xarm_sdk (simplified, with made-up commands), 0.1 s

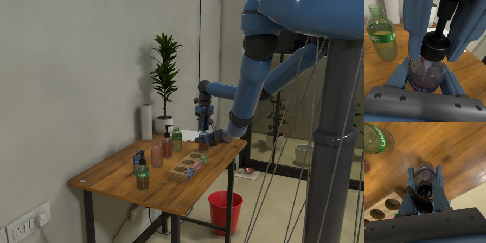R 638 -75 887, 0 0 -100, -3 -100 0, 30. L 653 -78 816, 92 -14 -37, -15 -99 0, 60. Base. Camera -689 1229 1500, 72 -62 -30, -65 -76 1
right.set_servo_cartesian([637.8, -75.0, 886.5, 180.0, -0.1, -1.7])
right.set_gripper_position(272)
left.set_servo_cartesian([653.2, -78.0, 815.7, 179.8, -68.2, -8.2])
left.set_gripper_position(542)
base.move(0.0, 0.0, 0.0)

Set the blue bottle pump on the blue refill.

right.set_servo_cartesian([638.0, -75.0, 883.1, 180.0, 0.0, -1.7])
right.set_gripper_position(0)
left.set_servo_cartesian([653.4, -78.1, 815.3, 179.8, -68.2, -8.3])
left.set_gripper_position(454)
base.move(-0.2, 0.0, 0.0)
